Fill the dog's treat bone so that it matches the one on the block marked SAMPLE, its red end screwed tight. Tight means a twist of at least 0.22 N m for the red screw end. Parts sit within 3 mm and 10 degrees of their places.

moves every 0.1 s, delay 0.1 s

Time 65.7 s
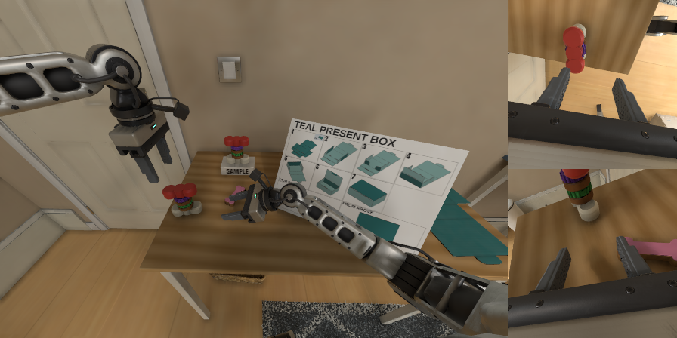C540 R476611336413547516518500598065e577594279 L442567331500600500495500400060e395517276

hold
hold
hold
hold
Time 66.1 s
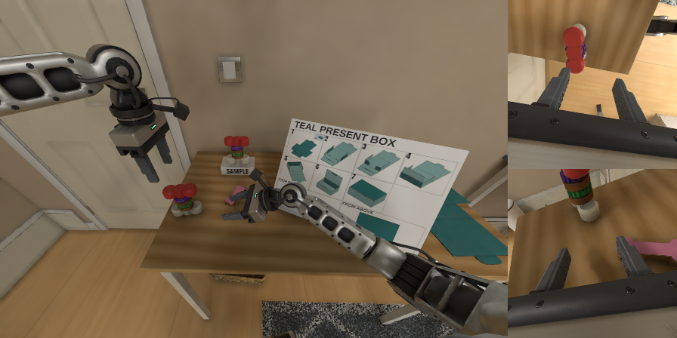C540 R476611336413547516518500598065e577594279 L442568331500600500495500400060e395517276

done
